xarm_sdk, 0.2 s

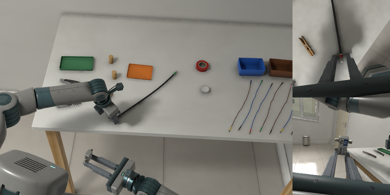R 423 -72 100, 50 86 -9, 87 -50 0, 24. L 675 -150 15, 17 -19 -97, -77 -64 -1, 30. Camera -272 -227 1383, 61 -4 -79, -2 -100 4
right.set_servo_cartesian([423.1, -72.0, 100.1, 178.9, -85.1, 61.1])
right.set_gripper_position(158)
left.set_servo_cartesian([675.0, -150.1, 14.9, -179.4, -14.9, -50.1])
left.set_gripper_position(198)

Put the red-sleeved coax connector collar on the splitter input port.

right.set_servo_cartesian([423.3, -72.1, 100.0, 178.9, -85.0, 61.1])
right.set_gripper_position(1)
left.set_servo_cartesian([674.7, -150.8, 14.6, -179.5, -14.8, -50.1])
left.set_gripper_position(20)
